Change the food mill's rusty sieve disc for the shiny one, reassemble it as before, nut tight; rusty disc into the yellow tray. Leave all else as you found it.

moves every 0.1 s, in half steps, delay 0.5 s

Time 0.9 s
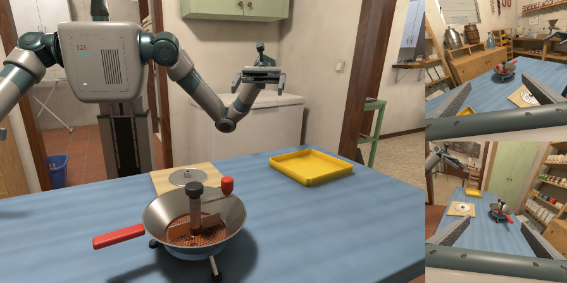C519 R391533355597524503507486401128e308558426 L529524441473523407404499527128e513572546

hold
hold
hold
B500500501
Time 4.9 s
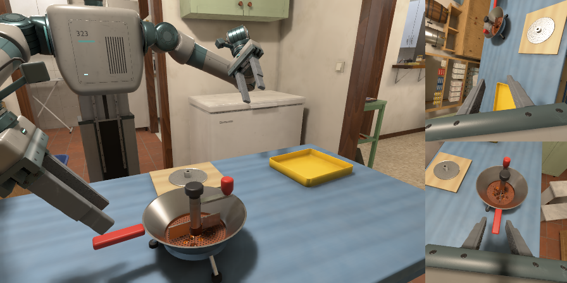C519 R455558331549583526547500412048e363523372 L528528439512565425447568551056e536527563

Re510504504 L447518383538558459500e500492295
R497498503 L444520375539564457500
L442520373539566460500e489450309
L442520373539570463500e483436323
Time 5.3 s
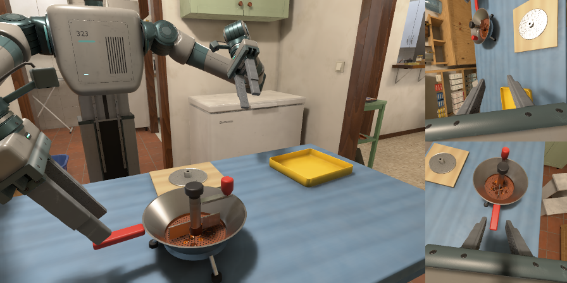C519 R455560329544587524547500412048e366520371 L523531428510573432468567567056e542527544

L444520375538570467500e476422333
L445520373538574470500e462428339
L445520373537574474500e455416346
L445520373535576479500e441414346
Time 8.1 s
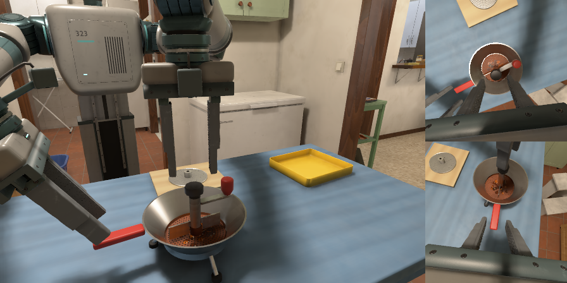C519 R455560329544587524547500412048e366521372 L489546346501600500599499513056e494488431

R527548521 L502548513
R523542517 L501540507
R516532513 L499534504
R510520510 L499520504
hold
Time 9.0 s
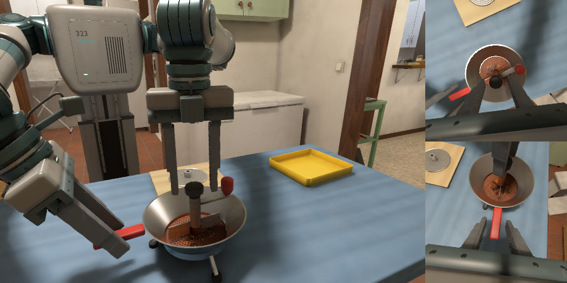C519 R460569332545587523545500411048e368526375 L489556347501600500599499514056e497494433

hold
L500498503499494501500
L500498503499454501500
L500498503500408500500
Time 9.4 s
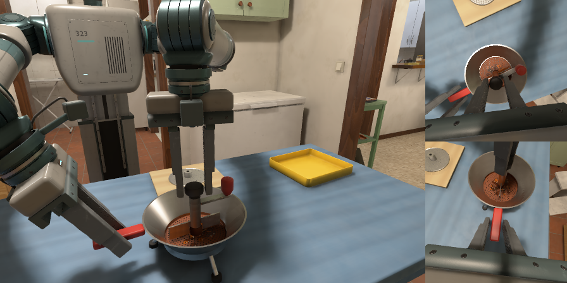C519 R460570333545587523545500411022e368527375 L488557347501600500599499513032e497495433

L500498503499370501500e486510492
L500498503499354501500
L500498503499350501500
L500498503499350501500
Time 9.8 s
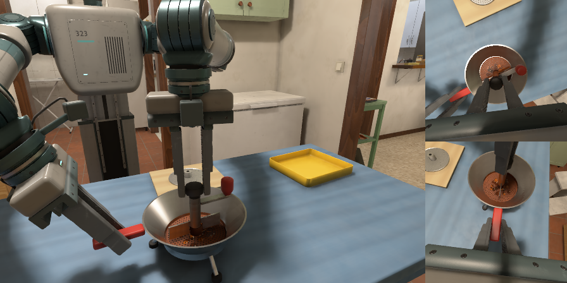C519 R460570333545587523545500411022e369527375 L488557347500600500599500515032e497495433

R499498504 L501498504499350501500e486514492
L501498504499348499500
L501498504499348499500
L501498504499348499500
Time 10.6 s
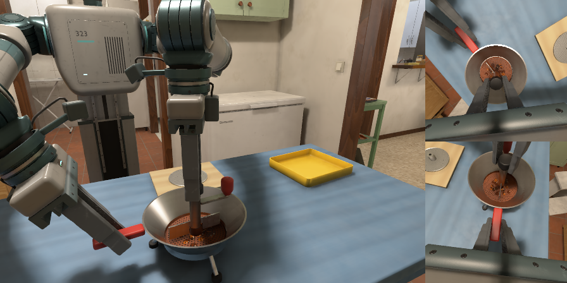C519 R460570333545586523545500411022e368527375 L488557347500600501492499600032e494498432

L500498506499348499500
L500498506500350500500
L500498506500350500500
L499498507501350499500
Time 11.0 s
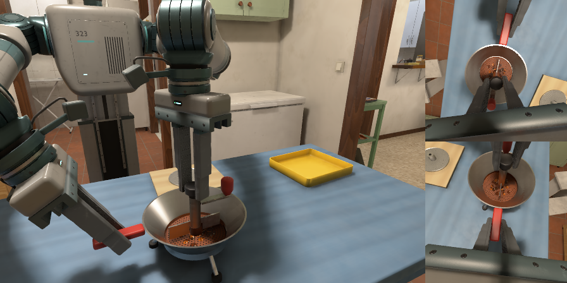C519 R460570333545586523545500411022e368527375 L488557347500600500421500561032e494500432

L499498507501348499500e477512495
L499498507500348500500
L499498507500348500500
L497498506500350500500
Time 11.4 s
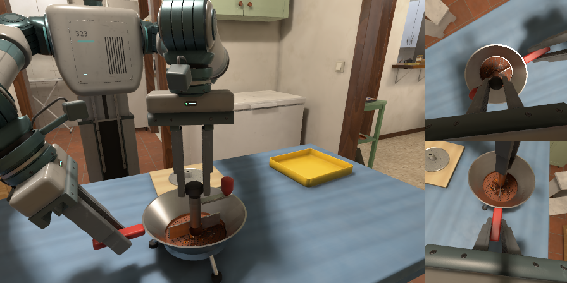C519 R460570333545586523545500411022e368527375 L489557347500600500402500482032e492503432

L497498506500350500500
L497498506500350500500
L497498506500348500500e473508487
L499498504501348501500
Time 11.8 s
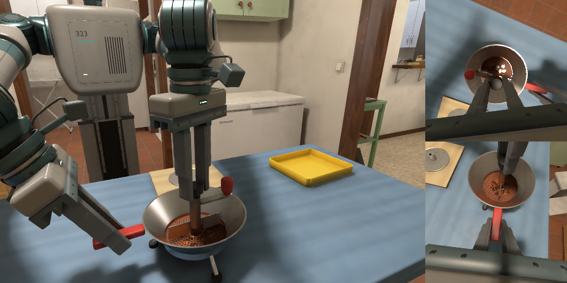C519 R460570333545586523545500411022e368527375 L489557347500600500448500415032e491505432

L499498504500348500500
L499498504500356500500
L499498504500396500500
hold
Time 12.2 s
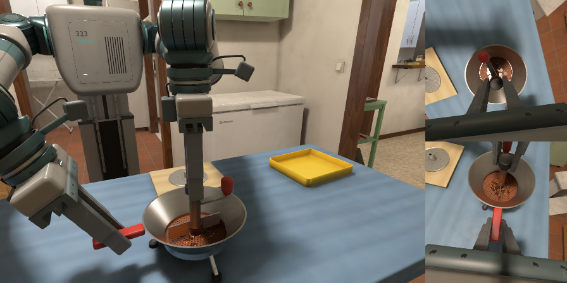C519 R460570333545587523545500411022e368527375 L489557347500600500528499404032e489507431

L499498504499478501500
hold
hold
hold
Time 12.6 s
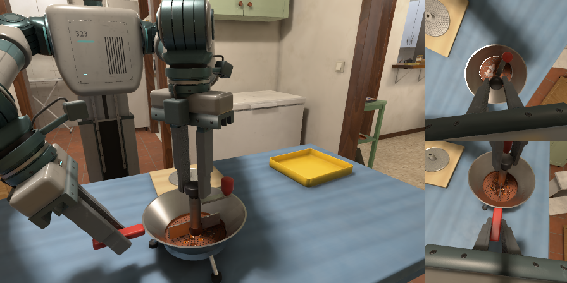C519 R460570333545586523545500411022e368527375 L489557347501600500589500455032e486510431

L500498503500500500510
hold
hold
hold
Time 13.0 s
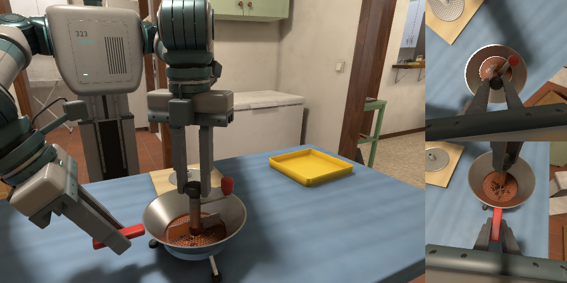C519 R460570333545587523545500411022e368527375 L489557347500600500595500470032e485510430

L497496503500526500500
L497496503500574500500e528464505
L499496504500620500500e550440507
L501496504500648500500e558422509
L503498506501656501500e550414510
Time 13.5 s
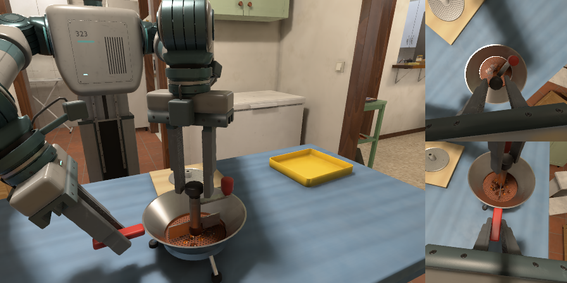C519 R460570333545587523545500411022e368527375 L489557347500600500595500470042e485510430

L503498506500656503500e537418503
L503498506500654503500
L501498504500654503500
L501498504501654501500
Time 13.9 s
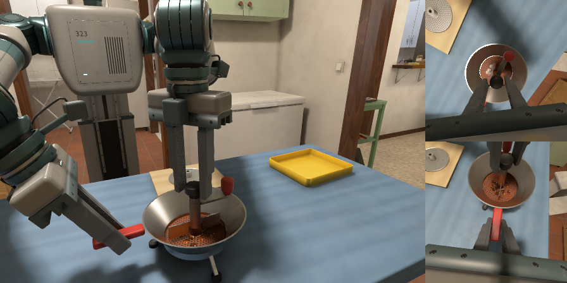C519 R460570333545587523545500411022e368527375 L488556347501600500582499443042e488507431

L499498504500654500500
L499498504500654500500
L499498504500654500500
L500498503500654500500
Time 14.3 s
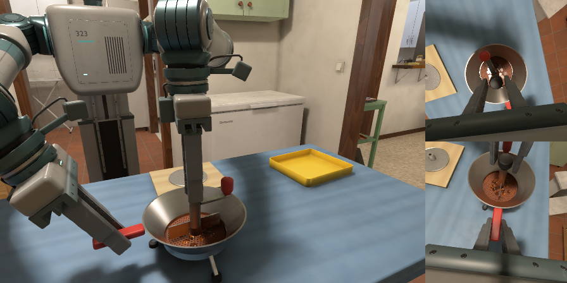C519 R460570333545587523545500411022e368527375 L488556347501600500510500401042e496494432

L500498503500654500500
L500498503500654500500
L499496504500654500500
L499496504501654501500
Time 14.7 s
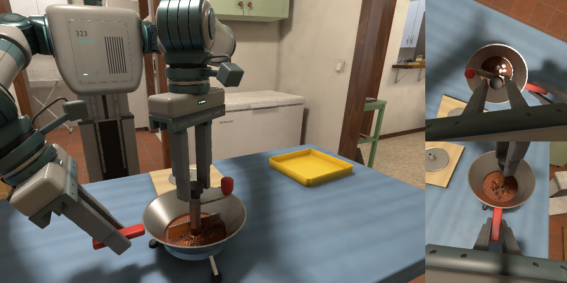C519 R460570333545587523545500411022e368527375 L488557347501600500432500427042e497492433

L499498504501654501500
L500498503500654500500
L499498504500654500500
L499498504500654500500
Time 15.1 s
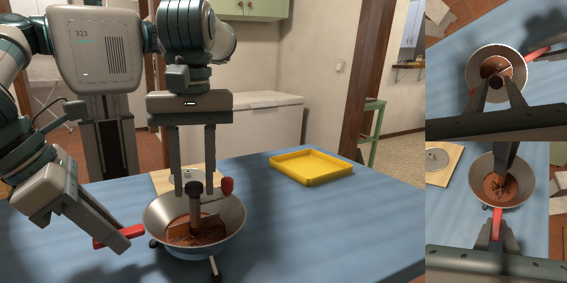C519 R460570333545587523545500411022e368527375 L489557347501600500400501503042e498491433

L500498506500654500500
L501498504500654500500
L500496503500626500500
L500498503500580500460
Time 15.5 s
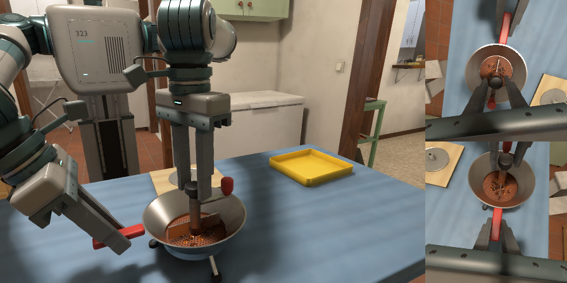C519 R460570333545587522545500411022e368527375 L488557347500600500436500577042e498490433

L500498503500536500460
R500498503500500500500 L499498504500512500468
L499498504500502500500
hold
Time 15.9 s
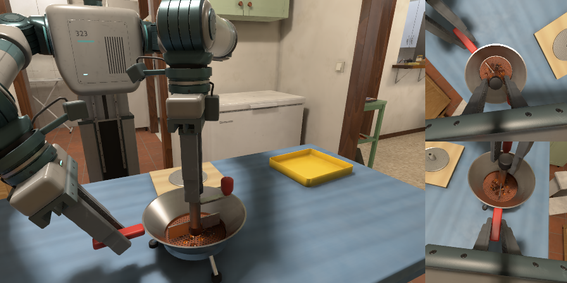C519 R460570333545587523545500411022e368527375 L488557347500600500516500599042e498489433

L499498504500470500500
L499498504500424500500
L499498504500382500500
L500498506500358500500
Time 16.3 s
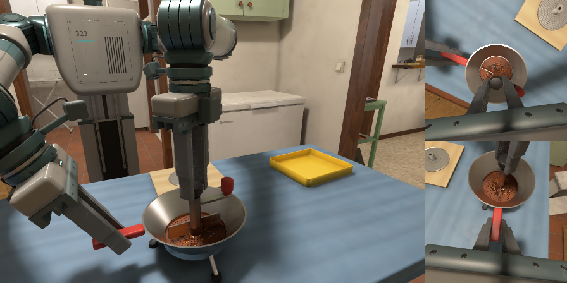C519 R460570333545587523545500411022e368527375 L488556347500600500549500587032e498488433

L500498506500350500500e487514493
L499498504500346500500
L500498506500346500500
L499498504500346500500
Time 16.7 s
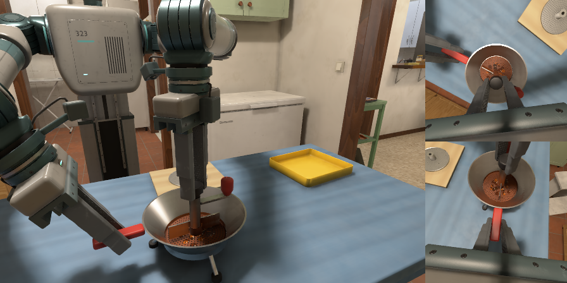C519 R460570333545587523545500411022e368527375 L488556347500600500537500593032e498488433

L499498504500346500500
L499498504500346500500
L499498504500346500500
L499498504500346500500
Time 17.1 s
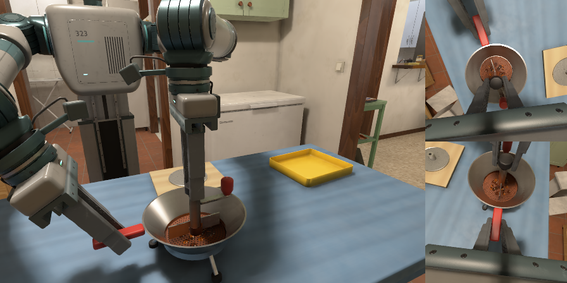C519 R460570333545587523545500411022e368527375 L488556347500600500460500591032e498490433

L500498506500346500500
L499498504499344499500
L500498506500344500500
L500498506500346500500
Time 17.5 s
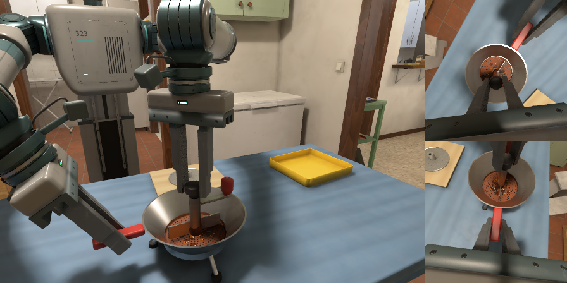C519 R460570333545587522545500411022e368527375 L488556347500600500405500530032e497490433

L499498504500346500500
L499498504500346500500
L499498504500346500500
L499498504500346500500
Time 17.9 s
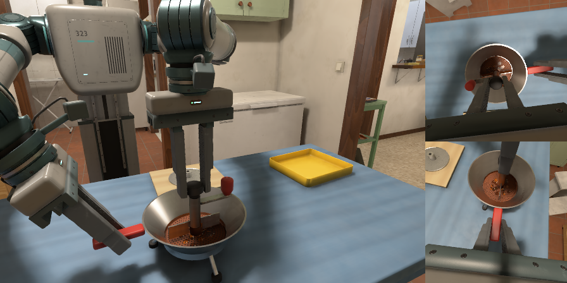C519 R460570333545587523545500411022e368527375 L488556347500600500415500448032e497491433

L499498504500346500500e486512494
L499498504500346500500
L500498506500346500500
L499498504500370500500
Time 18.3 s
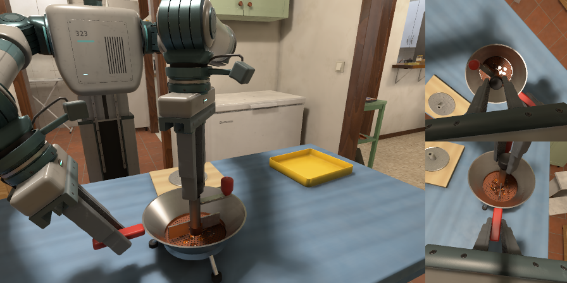C519 R460570333545587523545500411022e368527375 L488556347500600500483500401032e497492433

L500498506500416500500
hold
hold
L500498503500496500500
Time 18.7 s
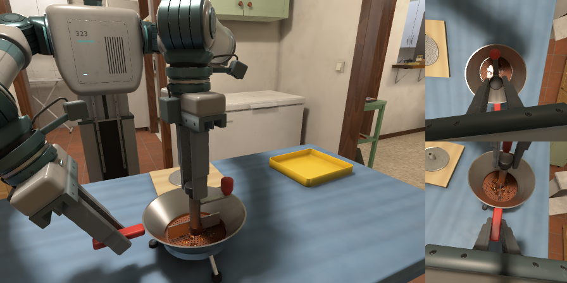C519 R460570333545587522545500411022e368527375 L488556347500600500563500422032e497494433

hold
hold
hold
L499498504500500500510
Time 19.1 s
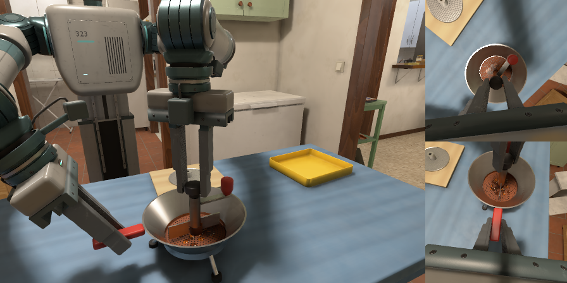C519 R460570333545587523546500411022e368527375 L488556347500600500595500468032e497495433

hold
L499498504500508500500
L499498504500548500500
L500498503500594500500
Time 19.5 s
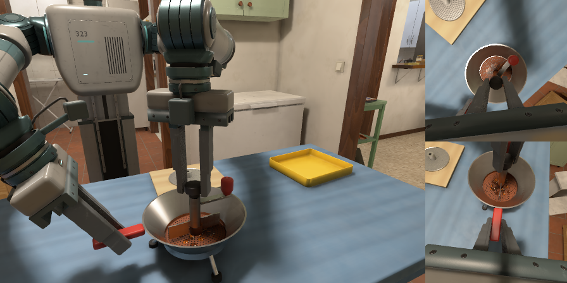C519 R460570333545587523545500411022e368527375 L488556347500600500595500470032e496495432

L500498503500630500500
L501496504499646499500e499482496
L500498506499652499500
L500496506500654500500
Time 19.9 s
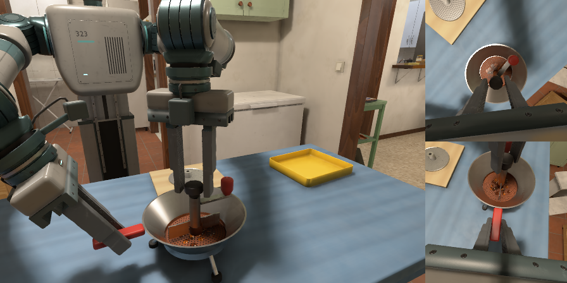C519 R460570333545587522545500411022e368527375 L488556347500600500595500470042e496495432

L499498504500654500500
L500498503500654500500
L500498503500654500500
L501498504500654500500
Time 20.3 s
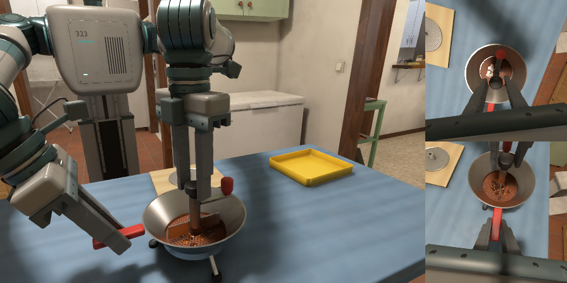C519 R460570333545587522545500411022e368527375 L488556347500600500562500422042e496493432

L500498503500654500500
L499498504500654500500
L499498504500654500500
L499498504500654500500
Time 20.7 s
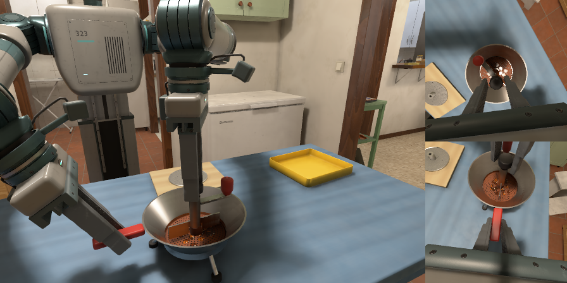C519 R460570333545587522545500411022e368527375 L488556347500600500482500402042e497491433

L500498503500654500500
L501498504500654500500
L501498504500654500500
L501496504500654500500
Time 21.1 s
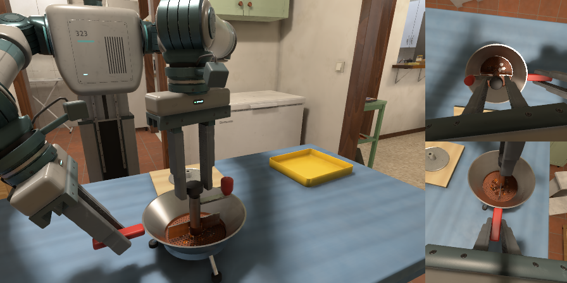C519 R460570333545587522545500411022e368527375 L488556347500600500414500448042e498490433

L500496503500654500500
L499496504500654500500
L499498504500654500500
L499498504501654499500
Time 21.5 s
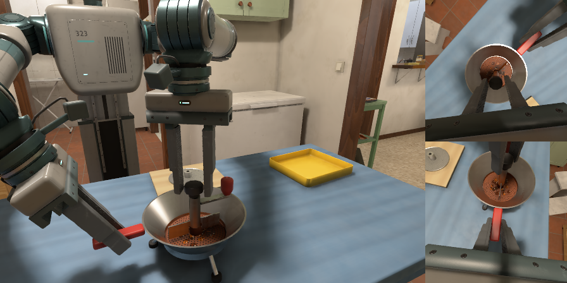C519 R460570333545587522545500411022e368527375 L488556347500600500405500531042e498489433

L500498503501648499500
L500498503500612500500
L499498504500566500460
L500498506500526500460
